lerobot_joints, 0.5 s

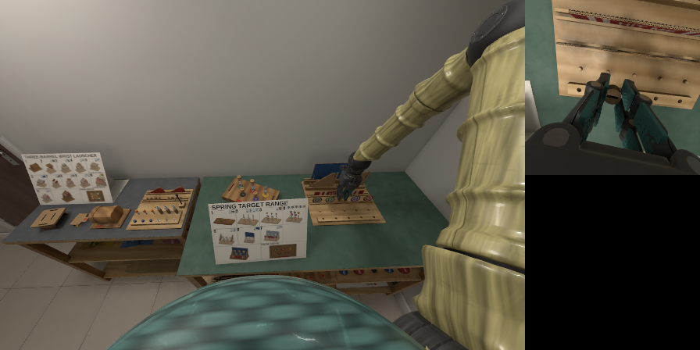R joints 129 26 -6 107 -32 -21 17, 657 -458 955, 0 -1 -100, -20 -98 1, 19. Torso joints 815. Base. Camera 131 -7 1665, 70 -5 -71, -8 -100 0
{"j1.pos": 128.5, "j2.pos": 26.0, "j3.pos": -6.5, "j4.pos": 106.8, "j5.pos": -32.3, "j6.pos": -20.7, "j7.pos": 17.5, "grip.pos": 17, "t1.pos": 814.8, "forward.pos": 0.0, "left.pos": 0.0, "turn_left.pos": 0.0}

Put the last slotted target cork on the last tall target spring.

{"j1.pos": 128.4, "j2.pos": 15.2, "j3.pos": -1.0, "j4.pos": 107.2, "j5.pos": -24.5, "j6.pos": -21.7, "j7.pos": 26.6, "grip.pos": 0, "t1.pos": 814.7, "forward.pos": 0.0, "left.pos": 0.0, "turn_left.pos": 0.0}
